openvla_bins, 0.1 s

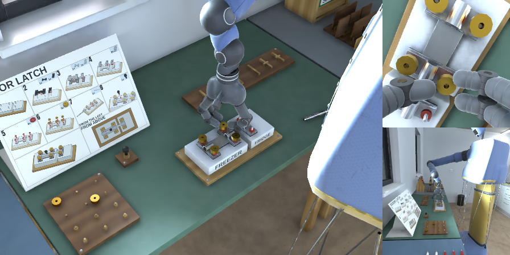R 95 -8 1473, -1 71 71, -89 -32 31, 20, tips 0 -24 159, 15 17 159, -15 21 161. Base. Camera 1111, 1 -71 -71

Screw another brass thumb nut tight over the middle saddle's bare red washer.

128 128 128 128 104 104 37 128 128 128 128 130 129 128 128 128 128 128 128
